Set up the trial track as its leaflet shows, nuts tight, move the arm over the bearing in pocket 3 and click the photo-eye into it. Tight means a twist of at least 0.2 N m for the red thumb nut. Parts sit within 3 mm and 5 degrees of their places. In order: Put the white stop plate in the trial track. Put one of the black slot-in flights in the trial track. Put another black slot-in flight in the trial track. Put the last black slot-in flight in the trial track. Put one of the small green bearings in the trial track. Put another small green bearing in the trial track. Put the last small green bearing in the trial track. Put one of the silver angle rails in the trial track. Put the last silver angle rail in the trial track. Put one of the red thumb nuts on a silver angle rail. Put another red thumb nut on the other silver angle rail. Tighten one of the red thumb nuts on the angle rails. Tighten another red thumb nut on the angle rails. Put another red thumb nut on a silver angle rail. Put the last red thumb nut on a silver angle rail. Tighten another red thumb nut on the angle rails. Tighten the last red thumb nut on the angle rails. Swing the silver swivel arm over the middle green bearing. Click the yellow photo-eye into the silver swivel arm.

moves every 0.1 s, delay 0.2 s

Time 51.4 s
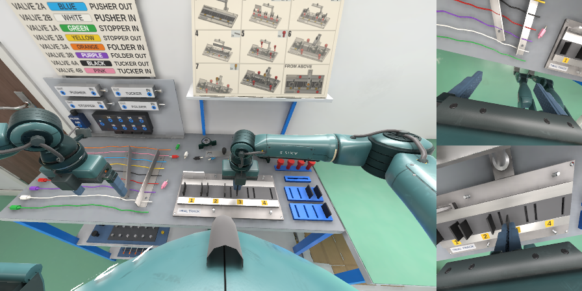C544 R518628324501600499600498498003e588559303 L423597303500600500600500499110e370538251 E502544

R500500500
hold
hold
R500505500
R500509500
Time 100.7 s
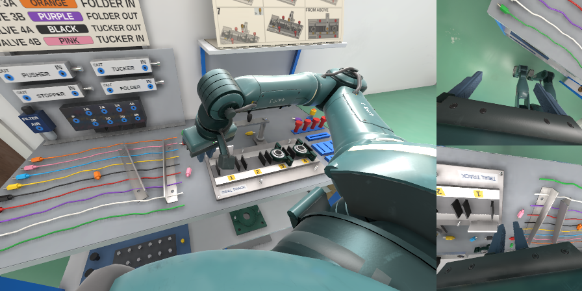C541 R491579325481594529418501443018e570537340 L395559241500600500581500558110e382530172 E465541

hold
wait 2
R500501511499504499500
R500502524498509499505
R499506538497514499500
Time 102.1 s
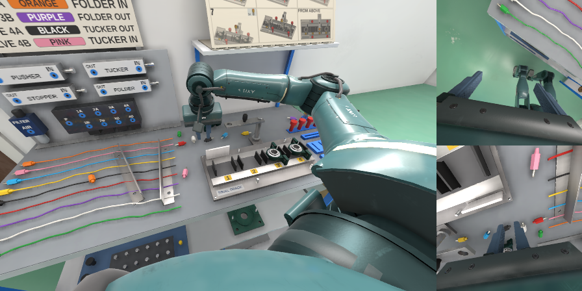C541 R489586360497597523402501483021e565541342 L395559239500600500581500559110e382530170 E465541

R499505520496519500500
R499503517497518501500
R500503517496518501500
R499503517496519501500
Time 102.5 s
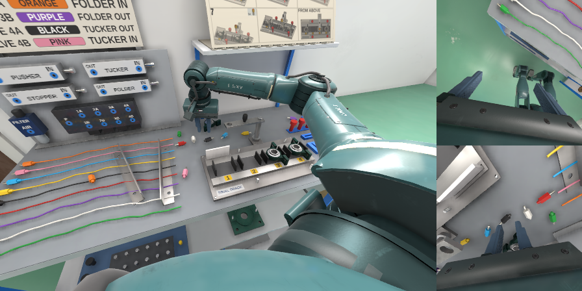C541 R489589372503598517401502510026e559541344 L395559239500600500581500559110e382530170 E465541

R499504516496519502503
R499504516496519502500
R500503517497518502496
R499503516497518502500
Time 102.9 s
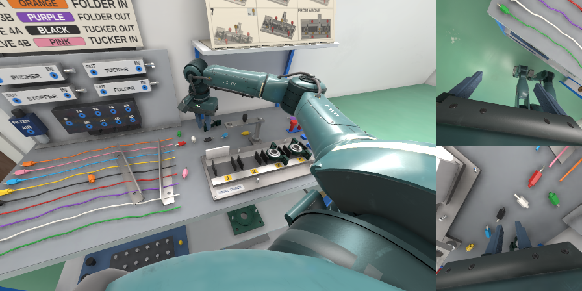C541 R488591379505599510407501537029e554542344 L395559239500600500581500559110e383530170 E465541

R499503516497519503500
R498503516497519503500
R498503516497518503500
R498506513498514502500
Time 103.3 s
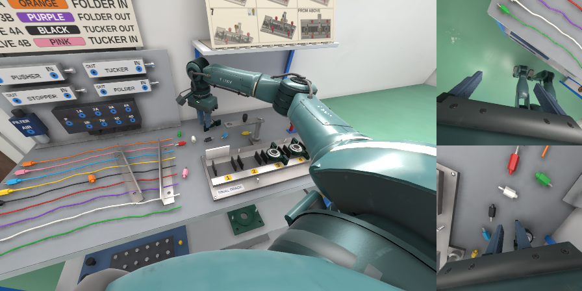C541 R488592386504600504420501560025e549543345 L395559239500600500581500559110e382530170 E465541

R500507509499509501500
R500505504500504501504
hold
R500500500500500500500
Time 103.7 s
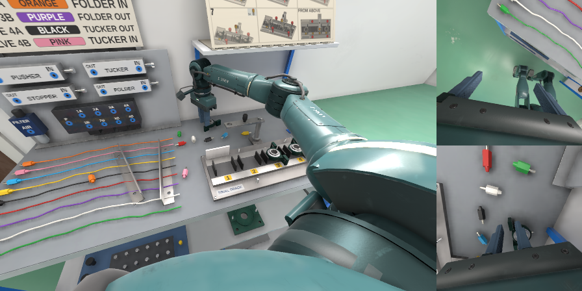C541 R487594392502600500434501575025e545544345 L395559239500600500581500559110e382530170 E465541

R500500500500500500497
hold
hold
hold
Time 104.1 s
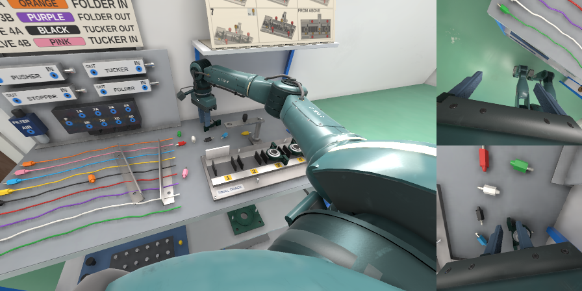C541 R487595392501600500435501576028e545544345 L395559239500600500581500559110e382530170 E465541

R501508501
R501515501
R501518500
R500515500
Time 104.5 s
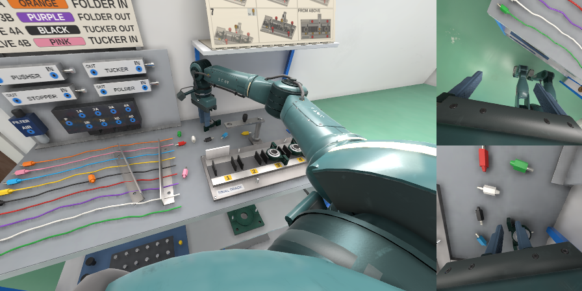C541 R487596392501600500435501576026e545544345 L395559239500600500581500559110e382530170 E465541

R500509500
hold
R500500500
R500500500500500500474
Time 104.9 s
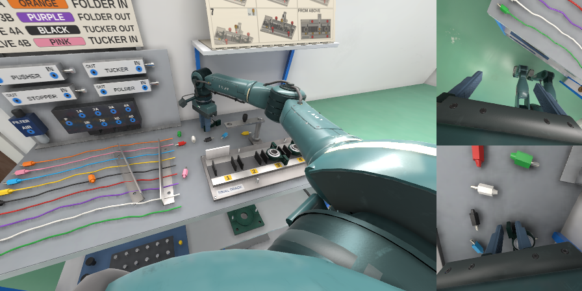C541 R487602392501600500435501576026e545547344 L395559239500600500581500559110e382530170 E465541

hold
hold
hold
hold
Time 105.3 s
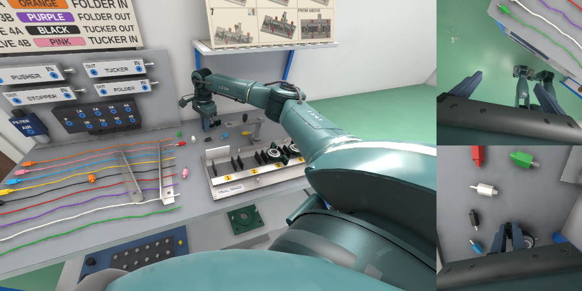C541 R487602392501600500435501576010e545547344 L395559239500600500581500559110e382530170 E465541

hold
R500497500
R500491500
R500486500
R500485500
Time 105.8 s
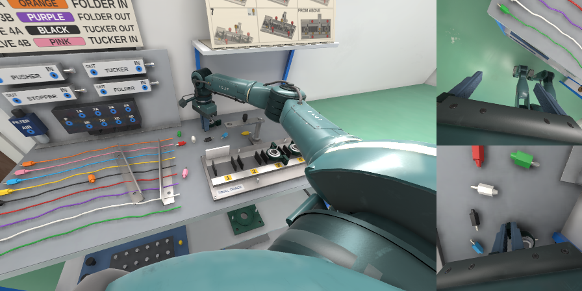C541 R487602392501600499435501576009e545547344 L395559239500600500581500559110e382530170 E465541

R500489500
hold
R499497500
hold
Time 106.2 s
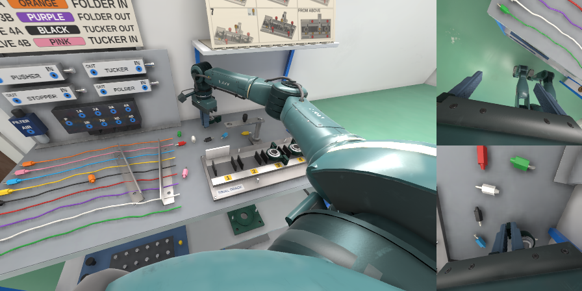C541 R488597392501600499435501576009e545545344 L395559239500600500581500559110e382530170 E465541

hold
R499494490501497499500
R498489479501493499500
R496486465500487500500
